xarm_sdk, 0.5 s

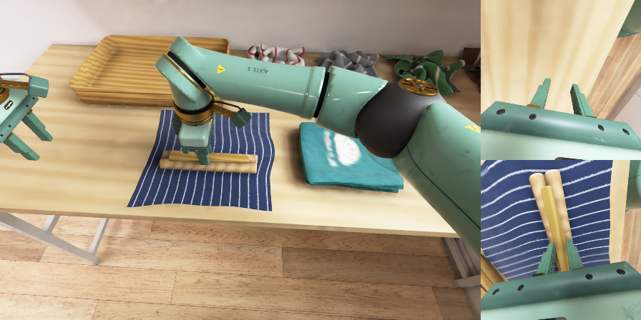R 504 97 820, 0 -1 -100, -100 1 0, 22. L 477 431 865, -1 2 -100, -100 0 1, 40. Base. Head 3 54. Camera 195 4 1236, 58 3 -81, 5 -100 0
right.set_servo_cartesian([503.8, 96.9, 820.0, -179.9, -0.5, -90.4])
right.set_gripper_position(171)
left.set_servo_cartesian([476.6, 431.0, 865.0, 179.5, 1.4, -90.0])
left.set_gripper_position(309)
base.move(0.0, 0.0, 0.0)
head.move(2.9, 54.4)

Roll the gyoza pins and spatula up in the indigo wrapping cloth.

right.set_servo_cartesian([504.4, 97.1, 820.4, -179.9, -0.5, -90.4])
right.set_gripper_position(287)
left.set_servo_cartesian([476.5, 430.9, 865.1, 179.5, 1.4, -90.0])
base.move(0.0, 0.2, 0.0)
